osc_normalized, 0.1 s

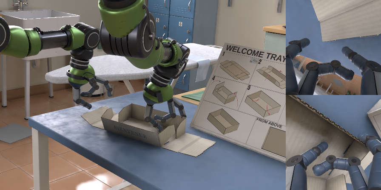R 574 -66 23, 24 -15 -96, 66 -70 28, 19, tips 0 -20 144, 12 55 148, -12 -22 98. L 538 209 48, 50 -7 -87, -81 33 -49, 25, tips 0 26 146, 12 -54 147, -12 22 97. Base. Camera -460 -764 504, 76 58 -30, 62 -78 5

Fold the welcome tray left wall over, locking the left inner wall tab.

[0.000, 0.000, 0.000, 0.000, 0.000, 0.000, 0.40, 0.000, -0.018, -0.005, 0.000, 0.006, -0.006, 0.000, 0.000, 0.000, 0.000, 0.000, 0.000, 0.000, 0.000, 0.000, 0.60, 0.000, 0.000, 0.000, 0.000, 0.000, 0.000, 0.000, 0.000, 0.000, 0.000, 0.000, 0.000]
